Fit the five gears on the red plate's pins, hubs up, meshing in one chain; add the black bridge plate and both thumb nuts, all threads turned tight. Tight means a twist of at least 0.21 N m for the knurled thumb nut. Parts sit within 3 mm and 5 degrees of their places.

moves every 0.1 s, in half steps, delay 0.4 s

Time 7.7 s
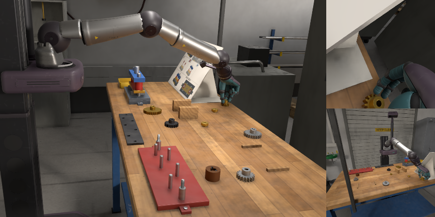C519 R577608611500600500563500577027t515526624i524567625m506568625r490540566l479539559e486521557

Rt499500500i500499500m501500500
Rt500508498i499496498m500495499r500500499l500500499
Rt501516496i498492497m500491498r500500497l500500497
Rt502521493i498490496m499489496
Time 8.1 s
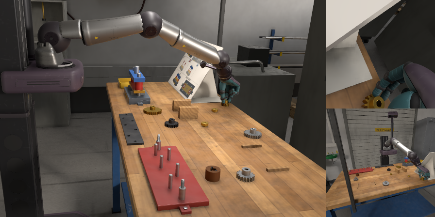C519 R577608611500600500563500577022t515528624i524563626m506566625r490540566l479539559e486521557

Rt502518495i499493498m500490497r500500497
Rm500490496r500500497l501501498
Rt502512496i499493498m500495498l501501498
Rr500500497l501501498
Rt501513496i499492498r500500497l500500498
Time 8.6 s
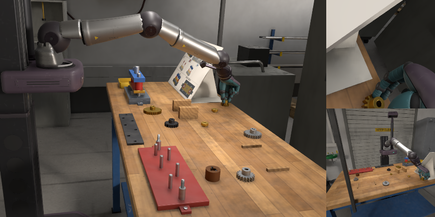C519 R577608611500600500563500577018t515530624i523559625m506566625r490540564l479539557e486521557

Rm500494498l500500498
R496492499t502514496r500501497l500500498
R497480497t502516495i498492497l500501498
R497456497m499493498
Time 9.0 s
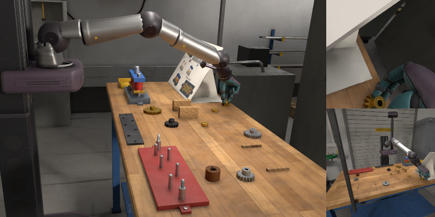C519 R577608611500600500563500577014t515531624i523559625m506562624r490540560l479540554e486521557

R498426496t502518494i498490496m499492497r500501499
R489404482m499491497l500501499
R475390456500502500500t502519494i499490497m500490496r499502499
R458398423
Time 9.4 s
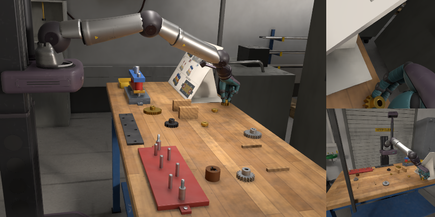C519 R577605611500600500563500577014t515532624i523559625m506563625r490541557l478541551e486519556

R444422397502504501500
R433450380502504501500
R428474370
R425488367500504500500
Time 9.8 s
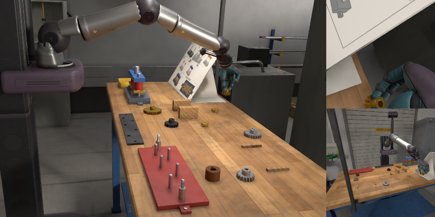C519 R574591607500600500564500577013t515532624i524558625m506562625r490542556l478542551e483509554

R424496366499504502500
R424498366499506502500
R425498367
R425498367502504501500
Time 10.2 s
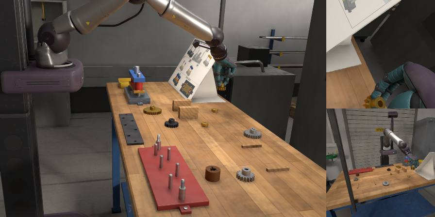C519 R562582584501600500566499575013t515532624i524558625m506562625r490543556l478542551e473488533

R426498366502504501500
R426498366500506500500
R425498367499506502500
R425498370
